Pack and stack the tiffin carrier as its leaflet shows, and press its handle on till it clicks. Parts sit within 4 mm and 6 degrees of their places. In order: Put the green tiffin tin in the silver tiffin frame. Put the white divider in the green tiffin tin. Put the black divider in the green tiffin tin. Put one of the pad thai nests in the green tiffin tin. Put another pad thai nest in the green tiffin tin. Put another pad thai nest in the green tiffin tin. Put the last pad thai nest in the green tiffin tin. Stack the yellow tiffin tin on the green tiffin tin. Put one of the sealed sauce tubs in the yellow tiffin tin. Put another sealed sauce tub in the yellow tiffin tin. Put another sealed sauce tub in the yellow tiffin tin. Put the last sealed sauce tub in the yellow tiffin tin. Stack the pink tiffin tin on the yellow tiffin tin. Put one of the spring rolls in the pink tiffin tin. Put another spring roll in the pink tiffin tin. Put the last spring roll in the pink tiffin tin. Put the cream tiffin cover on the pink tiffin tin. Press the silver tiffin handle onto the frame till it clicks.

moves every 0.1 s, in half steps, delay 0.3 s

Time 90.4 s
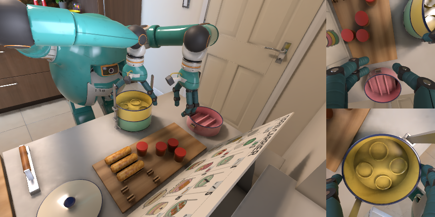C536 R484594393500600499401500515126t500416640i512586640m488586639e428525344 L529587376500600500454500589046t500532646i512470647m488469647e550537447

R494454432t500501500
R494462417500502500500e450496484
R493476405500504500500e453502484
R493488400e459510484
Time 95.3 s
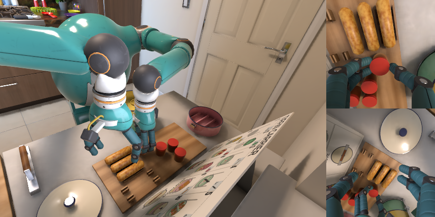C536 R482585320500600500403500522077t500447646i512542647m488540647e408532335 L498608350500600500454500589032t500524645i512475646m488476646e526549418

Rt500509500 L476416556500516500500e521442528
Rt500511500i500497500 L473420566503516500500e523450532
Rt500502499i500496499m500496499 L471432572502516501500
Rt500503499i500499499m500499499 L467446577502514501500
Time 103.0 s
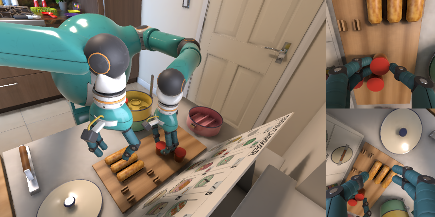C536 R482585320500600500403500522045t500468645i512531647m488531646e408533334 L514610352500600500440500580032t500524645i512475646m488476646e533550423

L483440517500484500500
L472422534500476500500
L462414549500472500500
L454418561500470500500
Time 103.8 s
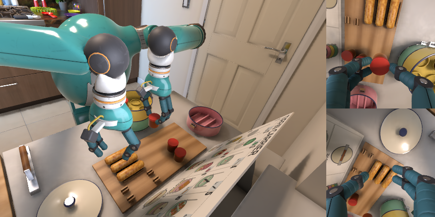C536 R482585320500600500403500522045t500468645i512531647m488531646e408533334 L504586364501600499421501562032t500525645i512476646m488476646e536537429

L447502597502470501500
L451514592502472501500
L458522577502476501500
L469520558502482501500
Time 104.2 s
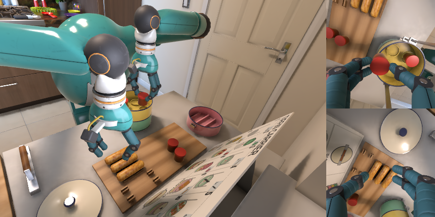C536 R482585320500600500403500522045t500468645i512531647m488531646e408533334 L492579383501600499409501542032t500525645i512476646m488476646e541529437

L482514534503488503500e504494508
hold
L499502502
hold
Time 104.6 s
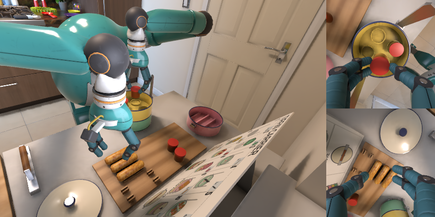C536 R482585320500600500403500522045t500468645i512531647m488531646e408532335 L484583398501600499404501528032t500525645i512476646m488476646e543527442

hold
L501512508
L502524520
L502532525
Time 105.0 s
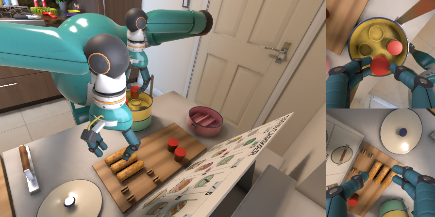C536 R482585320500600500403500522045t500468645i512531647m488531646e408532335 L484584399500600501404500526032t500525645i512476646m488476646e544526443

L502534525
L503536515
L500534506
L500526500
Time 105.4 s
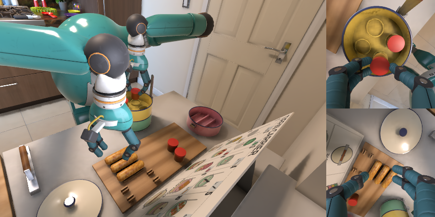C536 R482585320500600500403500522045t500468645i512531647m488531646e408532335 L484589403500600500404500527032t500525645i512476646m488476646e545528444

L500520500
L500510500
hold
L500500500
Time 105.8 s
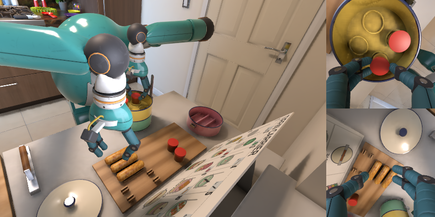C536 R482585320500600500403500522045t500468645i512531647m488531646e408532335 L484595404500600501404500526032t500525645i512476646m488476646e547532444

hold
R503500503 Lt500494498i500505499m500505499
R517504514 Lt500498500i500502500m500502500
R534508528 Lt500501500i500499500m500499500
R555514546 Lt500502500i500498500m500498500
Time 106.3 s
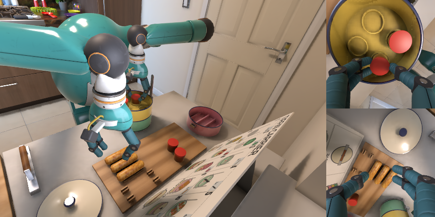C536 R482585320500600500403500522045t500468645i512531647m488531646e408532335 L484596404500600501404500527032t500525645i512476646m488476646e547533444

R571518562 L500498500t500503500i500497500m500497500
R581520571 L500488500
R584520574501500498500 L501474498i500499500m500498500
R586520572 L506458490
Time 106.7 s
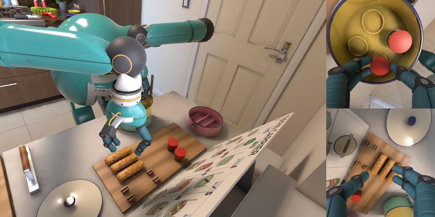C536 R490587328500600500403500522045t500468645i512531647m488531646e414533336 L484596404500600501404500526035t500527646i512474646m488475647e547533444

R586520572 L515450479t500501500m500499500e497476510
R583518570 L531454469i500499500e500480513
R575516566 L547464463e506490515
R560512550 L565478466498502499500
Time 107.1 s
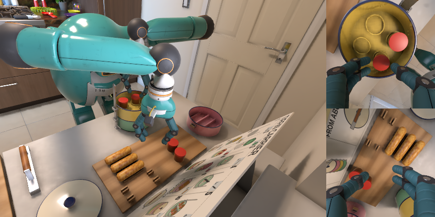C536 R508592343500600500403500522045t500468645i512531647m488531646e431535342 L485590403500600500404500527039t500529646i512472646m488472647e547530444

R540510534 L583490473
R520506517 L597502485
L605512494500502500500
L608518499
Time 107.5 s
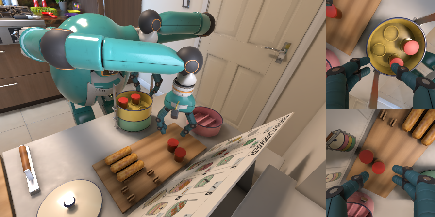C536 R523595356500600500403500522045t500468645i512531647m488531646e447538352 L497583396500600500404500527040t500529646i512472646m488472647e548528448

L608522502e526518550
L607524507498502499500
L607526507
L605526505
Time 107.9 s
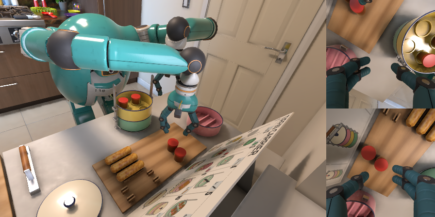C536 R524595357500600500403500522045t500468645i512531647m488531646e449539354 L516585395500600500404499528040t500529646i512472647m488472647e555533458

L604526504
L601526504501502498500
L593526505
L571520505
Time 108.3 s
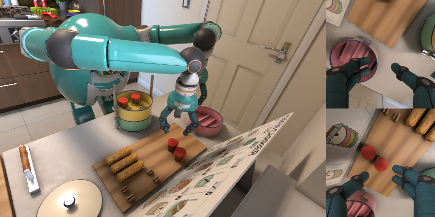C536 R524595357500600500403500522045t500468645i512531647m488531646e449539354 L542591396499600500404500529040t500529646i512472647m488472647e559538467

L549512504498500499500
L524506502
hold
hold
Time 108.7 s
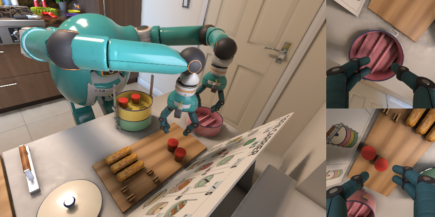C536 R524595357500600500403500522045t500468645i512531647m488531646e449539354 L560596397499600500405499530040t500529646i512472647m488472647e561541471

hold
hold
R500518500
R500538500
R498552499500498500500
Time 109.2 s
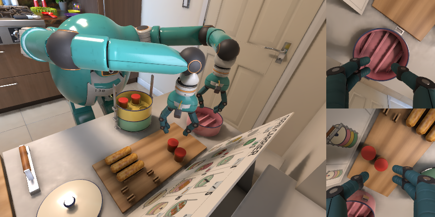C536 R524595357500600500403500522045t500468645i512531647m488531646e449539354 L561597397500600500405500530040t500529646i512472647m488472647e561542472

R498554499
R500544500
R500532500
R500516500
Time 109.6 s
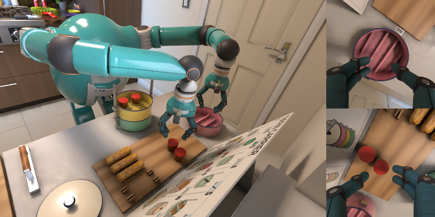C536 R524602357500600500402500522045t500468645i512531647m488531646e449542353 L561596397500600500405500530040t500529646i512472647m488472647e561542472

hold
hold
hold
Rt500504500i500495500m500495500 Lt500508500i500492500m500491500
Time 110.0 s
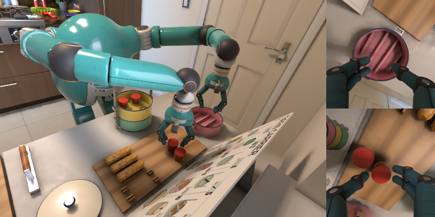C536 R524609357500600500402500521045t500468645i512531647m488531646e449546352 L561596397500600500405500530040t500529646i512472647m488472647e561542472

Lt500517500i500484500m500483500
Rt500504500i500495500 Lt500524500i500476500m500476500
Rt500504500i500495500m500495500 Lt500526500i500473500m500473500
Rt500504500i500495500m500496500 Lt500527499i500476500m500473499
Rt500504500m500496500 Lt500524498i500476498m500476498
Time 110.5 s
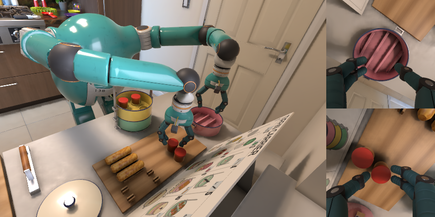C536 R524609357500600500402500521038t500471645i512527646m488527646e449546352 L561596397500600500405500530062t500540646i512462647m488461647e561542472

Rt500502500i500498500m500499500 Lt500524493i500472491m500473491
Rt500505499i500496499m500497499 Lt500524488i500473487m500475487
Rt500508497i500494498m500495498 Lt500515490
Lt500510493
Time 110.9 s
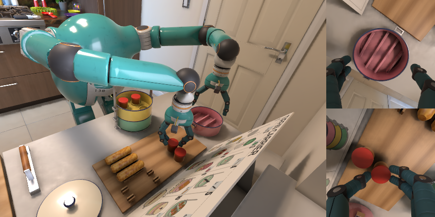C536 R524609357500600500402500521034t500474646i512524647m488524647e449546352 L561596397500600500405500530119t500569645i512434647m488432647e561542472

R500496500t500509498i500492498m500494499 Lt500505496
R500492500
R501490498
R500488500
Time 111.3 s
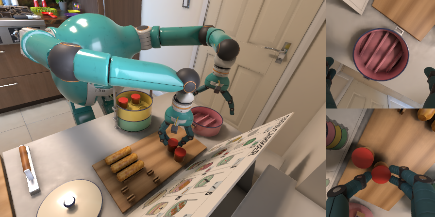C536 R524609357500600500402500521032t500475645i512524647m488523646e449546352 L561596397500600500405500530126t500592634i512408635m488408635e561542472

R496474505
R489458509500502500500e490466497
R476438519
R463424529500502500500
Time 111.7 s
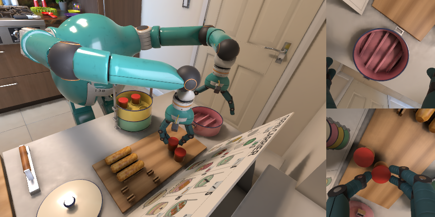C536 R524607357500600500402500521032t500475645i512524647m488523647e449545352 L561596397500600500405500530126t500594632i512407634m488408635e561542472

R451418540
R443422546500502500500
R436434551
R431446554502502501500
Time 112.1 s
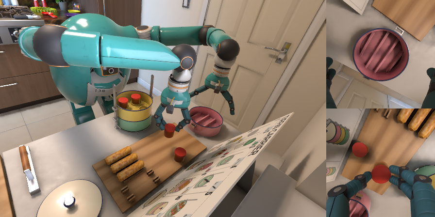C536 R519595361500600500403500523032t500475645i512524647m488523647e445536351 L561596397500600500405500530126t500594632i512407634m488408635e561542472

R423464560
R417484564502502501500
R422504562502504501500e456480487
R428516557
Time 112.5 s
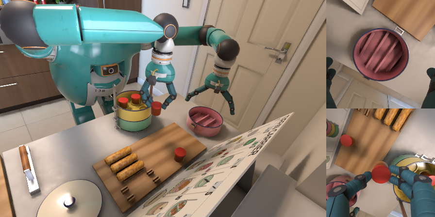C536 R504580373501600499403501524032t500475645i512524647m488523647e434526347 L561596397500600500405500530126t500594632i512407634m488408635e561542472

R445520543
R464518527
R483512514 L501500498
hold
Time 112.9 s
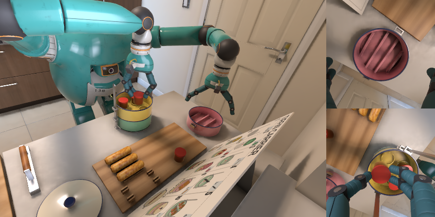C536 R487581385501600499403501526032t500475645i512524647m488523647e425522344 L561596397500600500405500530126t500594632i512407634m488408635e561542472

hold
hold
R498512490
R497524482
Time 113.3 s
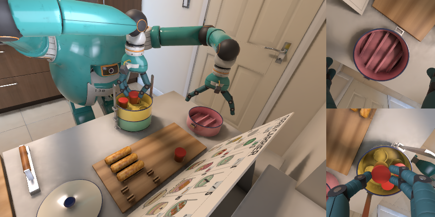C536 R484583388500600500403500526032t500475645i512524647m488523647e423522343 L561596397500600500405500530126t500594632i512407634m488408635e561542471

R495534478500502500500
R495538478
R497536485
R500532494
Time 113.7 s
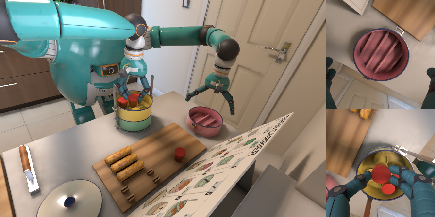C536 R484586385500600500403500526032t500475645i512524647m488523647e423523342 L561596397500600500405500530126t500594632i512407634m488408635e561542471

R500526500
R499520502
R500510500
hold
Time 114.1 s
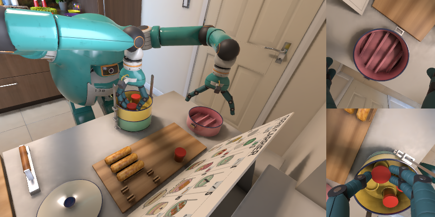C536 R483594383500600500404500527032t500475645i512524647m488523647e422528340 L561596397500600500405500530126t500594632i512407634m488408635e561542471

hold
Rt500507498i500494499m500495499
Rt500502500i500498500m500498500
Rt500499500i500501500m500501500
R500500500t500498500i500502500m500502500
R500488500t500497500i500503500m500504500
R501474498t500497500i500503500
R511458491500506500500t500498500e498478509
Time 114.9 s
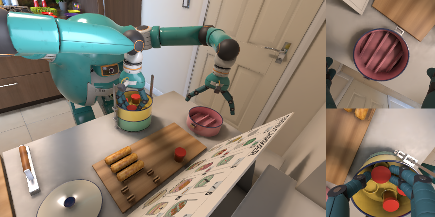C536 R483596383500600500404500527034t500473646i512525647m488524647e422529340 L561596397500600500405500530126t500594632i512407634m488408635e561542471

R524452481500512500500e502474513 Le499492502
R541456470500516500500
R555468457500520500500
R569484446500524500500
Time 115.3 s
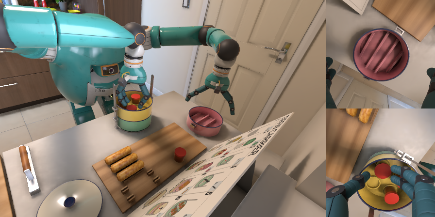C536 R485589381500600500404500530040t500471646i512528647m488528647e422526340 L561596397500600500405500530126t500594632i512407634m488408635e561542471

R578500438500526500500
R582514433500526500500 L500500500
R582522433497526500500
R580532434497528500500
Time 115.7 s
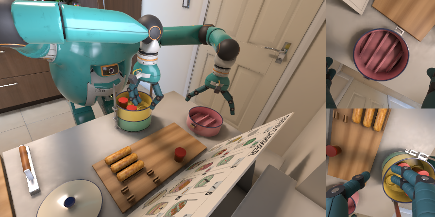C536 R495583373500600500409500542041t500470646i512528647m488528647e426525343 L561596397500600500405500530126t500594632i512407634m488408635e561541471

R578536435498528499500
R574536440498526499500
R568534445498522499500
R553528459498518499500
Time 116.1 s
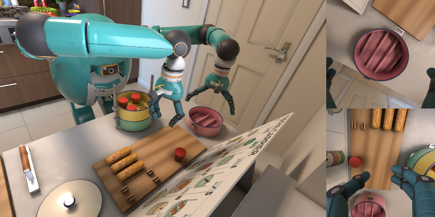C536 R515588358499600501421499561041t500470646i512528647m488528647e439531348 L561596397500600500405500530126t500594632i512407634m488408635e561541471

R539520470497512497500
R521510484497506497500
hold
hold
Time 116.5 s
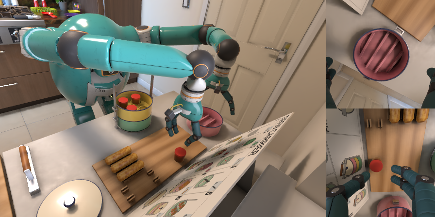C536 R527594348499600501430499572041t500470646i512528647m488528647e453539358 L561596397500600500405500530126t500594632i512407634m488408635e561541471

hold
R502520501t500498500i500503500m500503500
R502540501
R502554501t500498500
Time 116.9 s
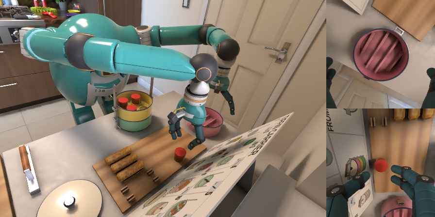C536 R530595346500600500432500574041t500470646i512528647m488528647e456541361 L561596397500600500405500530126t500594632i512407634m488408635e561541471

R502554501
R500546500
R500532500
R500516500
